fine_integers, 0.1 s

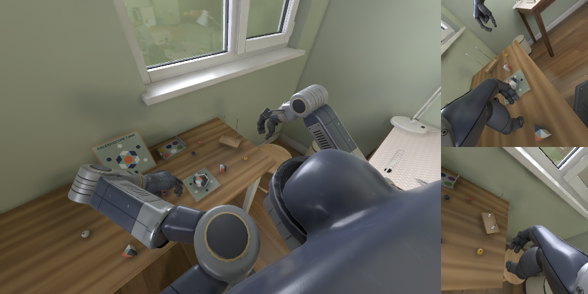R 347 -480 923, 0 0 -100, 94 -35 0, 23, tips 15 28 125, 24 66 125, 7 66 125, -10 40 66, -21 39 59. L 380 -55 841, 0 -1 -100, -5 100 -1, 35, tips 15 -22 125, 24 -72 126, 6 -71 126, -10 -40 66, -21 -39 59. Base. Camera 95 -52 1327, 55 -42 -72, -61 -79 0
34665,-48019,92301,25756,17967,4,2336,1463,2789,12470,2366,6618,12516,656,6633,12542,-955,4020,6568,-2114,3911,5922,38016,-5467,84080,-829,31359,-121,3455,1451,-2227,12475,2356,-7218,12576,647,-7146,12566,-1022,-4025,6595,-2140,-3877,5936,0,0,0

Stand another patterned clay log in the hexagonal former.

34663,-48042,92269,25756,17965,2,2343,1466,2708,12472,2361,6597,12509,658,6638,12540,-959,4013,6572,-2103,3970,5858,37064,-1316,82833,-1106,31427,-19,3445,1467,-2222,12473,2354,-7224,12574,645,-7153,12563,-1029,-4026,6590,-2112,-3886,5907,-1,-3,0
